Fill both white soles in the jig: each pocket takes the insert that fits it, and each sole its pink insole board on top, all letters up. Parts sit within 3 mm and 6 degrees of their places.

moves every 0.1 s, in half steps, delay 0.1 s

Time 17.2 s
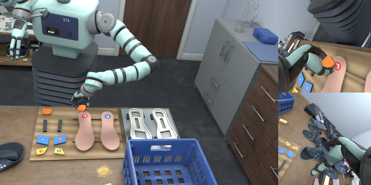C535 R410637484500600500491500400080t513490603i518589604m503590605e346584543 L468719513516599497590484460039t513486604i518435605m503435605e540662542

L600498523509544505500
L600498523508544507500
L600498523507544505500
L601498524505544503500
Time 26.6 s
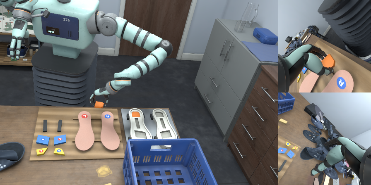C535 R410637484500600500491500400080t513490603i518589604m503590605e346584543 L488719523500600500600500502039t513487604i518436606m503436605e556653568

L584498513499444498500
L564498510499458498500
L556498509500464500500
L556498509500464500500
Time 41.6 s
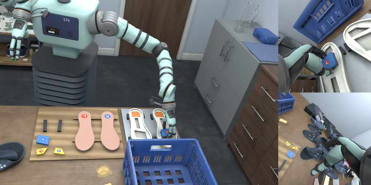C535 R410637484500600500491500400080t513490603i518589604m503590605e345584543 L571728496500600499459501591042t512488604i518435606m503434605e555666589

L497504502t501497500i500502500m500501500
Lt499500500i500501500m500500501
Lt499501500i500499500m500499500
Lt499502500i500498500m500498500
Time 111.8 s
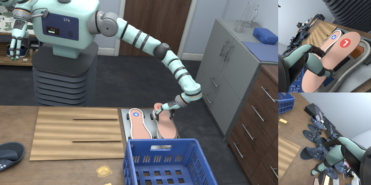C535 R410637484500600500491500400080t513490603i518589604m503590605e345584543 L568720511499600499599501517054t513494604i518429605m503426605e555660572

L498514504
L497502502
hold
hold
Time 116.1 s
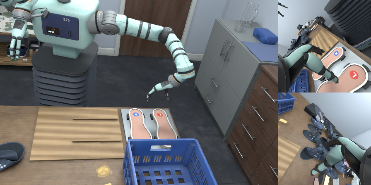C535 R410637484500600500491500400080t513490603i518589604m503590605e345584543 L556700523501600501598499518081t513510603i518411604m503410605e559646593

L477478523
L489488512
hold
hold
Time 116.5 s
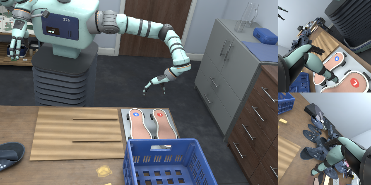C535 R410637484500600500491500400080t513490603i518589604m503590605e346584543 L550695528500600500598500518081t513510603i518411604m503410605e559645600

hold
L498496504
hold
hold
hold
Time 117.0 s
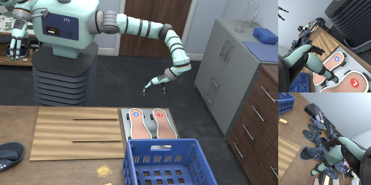C535 R410637484500600500491500400080t513490603i518589604m503590605e345584543 L550695528500600500598500518081t513510603i518411604m503410605e559645600

hold
hold
hold
hold
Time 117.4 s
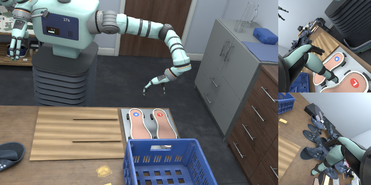C535 R410637484500600500491500400080t513490603i518589604m503590605e345584543 L550695528500600500598500518081t513510603i518411604m503410605e559645600

hold
hold
hold
hold
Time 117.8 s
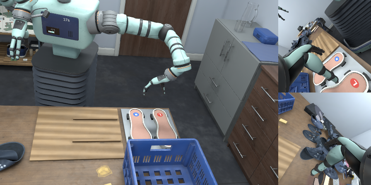C535 R410637484500600500491500400080t513490603i518589604m503590605e345584543 L550695528500600500598500518081t513510603i518411604m503410605e559645600

done
